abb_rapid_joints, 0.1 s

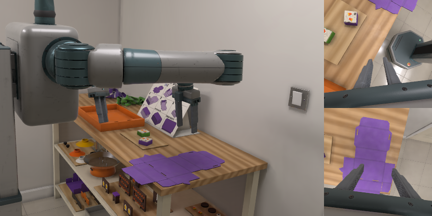R joints 91 22 -98 102 -98 81 -101, 609 -44 1053, 14 0 -99, 4 -100 0, 85. L joints 10 76 -21 124 86 -75 -16, 420 384 980, 5 -34 -94, -80 -58 17, 32. Torso joints 834. Base. Camera -224 -1116 1482, 53 81 -25, 84 -54 6
T_ROB_R: MoveAbsJ [91.2,22.0,-97.6,102.0,-98.3,81.2,-101.2], vmax, fine, tool0;
T_ROB_R: g_MoveTo 84.9;
T_ROB_L: MoveAbsJ [9.9,76.1,-21.1,124.2,86.5,-74.6,-16.3], vmax, fine, tool0;
T_ROB_L: g_MoveTo 31.8;
Set_torso [833.6];
Set_base [0.0,0.0,0.0];

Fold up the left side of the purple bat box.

T_ROB_R: MoveAbsJ [85.3,21.5,-101.1,100.3,-104.9,76.5,-100.5], vmax, fine, tool0;
T_ROB_R: g_MoveTo 79.9;
T_ROB_L: MoveAbsJ [13.0,66.5,-26.0,128.0,80.2,-76.0,-24.3], vmax, fine, tool0;
T_ROB_L: g_MoveTo 20.8;
Set_base [0.0,-0.1,0.0];
